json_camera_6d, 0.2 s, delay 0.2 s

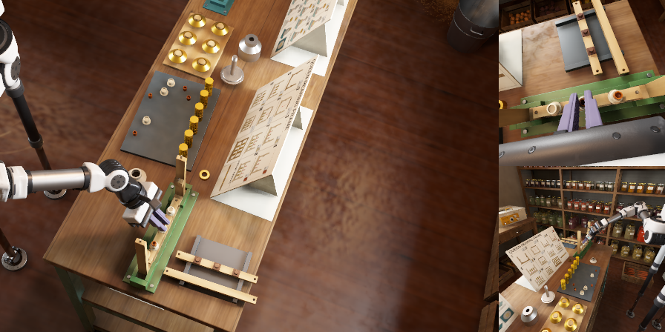R -230 155 1624, 45 59 67, -34 81 -49, 11. Base. Camera 2404, 12 -48 -87
{"arm": {"position": [-0.230, 0.155, 1.624], "rotation": [0.827, 0.008, -0.562, -0.337, 0.806, -0.486], "gripper": 0.011}, "base": [0.000, 0.000, 0.000]}

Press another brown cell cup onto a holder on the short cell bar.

{"arm": {"position": [-0.230, 0.155, 1.623], "rotation": [0.832, 0.015, -0.554, -0.337, 0.807, -0.485], "gripper": 0.025}, "base": [0.000, 0.000, 0.000]}
